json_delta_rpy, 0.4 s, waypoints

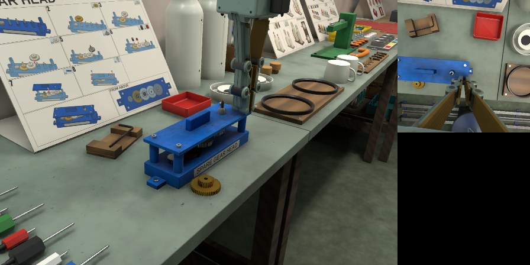R 791 181 92, 1 0 -100, -4 -100 0, 7. Base. Camera 464 774 331, 53 -73 -42, -80 -60 4

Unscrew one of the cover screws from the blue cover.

{"arm": {"position": {"x": -1.1, "y": 0.2, "z": -0.8}, "rotation": {"roll": 0.1, "pitch": 0.4, "yaw": 37.4}, "grip": 0.03}, "base": {"forward": 0.1, "left": -0.6, "turn_left": 0.0}}
